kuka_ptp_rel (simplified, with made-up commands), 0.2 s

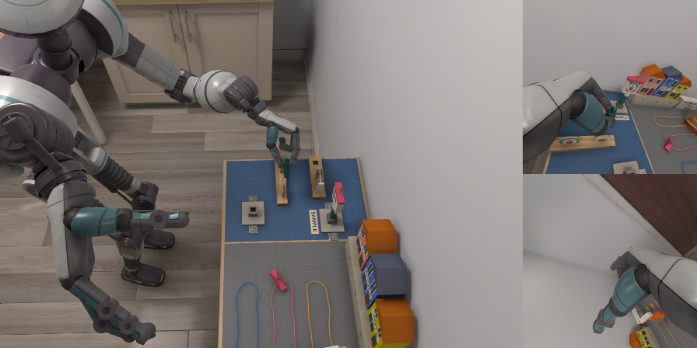R joints 50 122 -2 123 -115 75 0, 553 -585 715, 98 -13 -15, -18 -90 -41, 119, tips 21 -14 152, 30 130 154, 6 130 155. L joints 41 22 -26 123 25 -71 75, 678 -7 159, 19 -74 -65, -96 -26 2, 0, tips 20 -44 152, 26 -74 155, 9 -56 79. Torso joints 499. Base. Camera 708 -747 1220, -8 54 -84, 99 14 0

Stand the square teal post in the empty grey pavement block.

R: PTP_REL {A1 0.05, A2 -0.01, A3 -0.02, A4 0.00, A5 0.01, A6 0.00, A7 -0.02}
L: PTP_REL {A1 -1.69, A2 -2.71, A3 -2.83, A4 2.80, A5 -5.15, A6 -2.11, A7 1.99}
L: GRIP(0.5)
